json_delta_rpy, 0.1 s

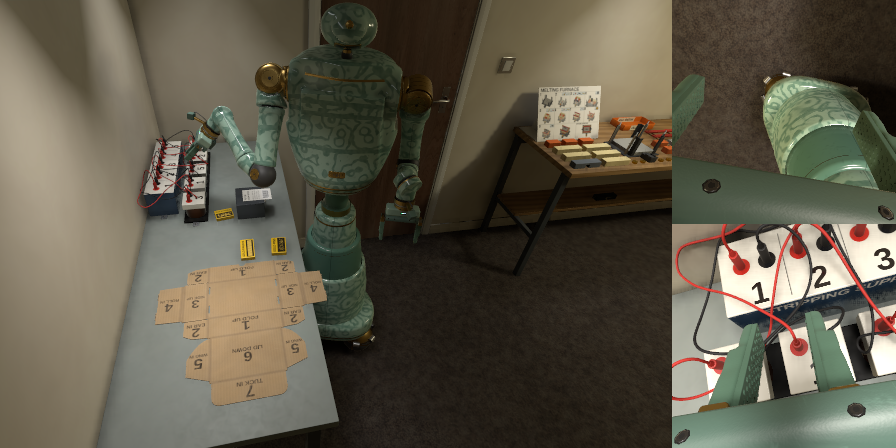R 35 -585 225, 17 -67 -72, -97 -26 0, 32. L 283 237 121, 19 0 -98, 0 -100 0, 110. Base. Camera 1352 53 1036, -77 -3 -64, -8 99 6

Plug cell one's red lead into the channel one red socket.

{"right": {"position": {"x": -22.7, "y": 11.1, "z": -3.7}, "rotation": {"roll": 0.4, "pitch": -0.1, "yaw": 0.7}}}
